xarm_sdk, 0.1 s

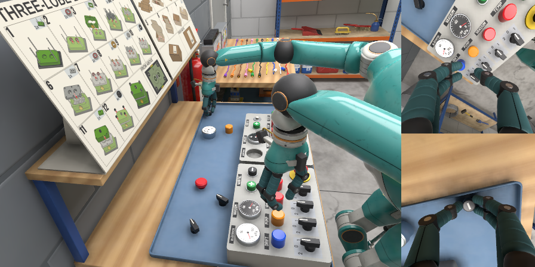R 685 -290 843, 8 -1 -100, -18 -98 -1, 17, tips 0 -18 145, 12 16 146, -12 17 146. L 410 339 988, 0 0 -100, -79 -62 0, 21, tips 0 20 145, 12 -18 147, -12 -19 147. Base. Camera 460 786 1435, 20 -82 -54, -98 -19 -8
right.set_servo_cartesian([685.1, -290.2, 843.4, -179.6, -4.6, -10.5])
right.set_gripper_position(117)
right.move_thumb(0.0, -18.0, 145.0)
right.move_index(11.5, 15.7, 146.3)
right.move_middle(-11.5, 17.2, 146.2)
left.set_servo_cartesian([409.7, 338.9, 987.8, -179.8, 0.0, -51.9])
left.set_gripper_position(142)
left.move_thumb(0.0, 19.7, 145.4)
left.move_index(11.5, -18.3, 146.5)
left.move_middle(-11.5, -18.5, 146.6)
base.move(0.0, 0.0, 0.0)

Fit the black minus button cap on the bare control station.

right.set_servo_cartesian([684.2, -289.8, 843.8, -179.6, -4.6, -10.2])
right.set_gripper_position(15)
right.move_thumb(0.0, -12.6, 143.5)
right.move_index(11.5, 11.3, 145.0)
right.move_middle(-11.5, 12.1, 145.3)
left.set_servo_cartesian([409.5, 338.8, 988.2, -179.8, 0.0, -51.9])
left.set_gripper_position(143)
left.move_thumb(0.0, 19.3, 145.7)
left.move_index(11.5, -18.6, 146.9)
left.move_middle(-11.5, -18.4, 147.0)
